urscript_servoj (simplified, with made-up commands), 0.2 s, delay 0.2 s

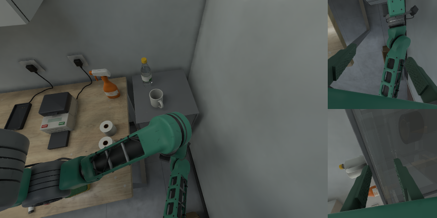R joints -41 6 35 20 135 -35 144, 444 286 182, 41 90 -17, -7 -15 -99, 45. L joints -18 -60 90 87 74 -163 132, 308 133 398, 0 0 -100, 65 -76 0, 104. Torso joints 382. Base. Head 55 60. Camera 238 55 923, 29 41 -87, 82 -57 0
right: servoj([-0.7225, 0.1000, 0.6176, 0.3405, 2.3542, -0.6051, 2.5219])
right: rq_move(144)
left: servoj([-0.3226, -1.0427, 1.5724, 1.5257, 1.2835, -2.8484, 2.3097])
left: rq_move(0)
set_torso([0.382])
set_base([0.000, 0.000, 0.0000])
set_head([0.9604, 1.0471])

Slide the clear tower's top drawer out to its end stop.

right: servoj([-0.7426, 0.2418, 0.4941, 0.3037, 2.3997, -0.5990, 2.4771])
right: rq_move(240)
left: servoj([-0.3224, -1.0438, 1.5730, 1.5258, 1.2850, -2.8478, 2.3099])
set_base([0.000, 0.000, -0.0003])
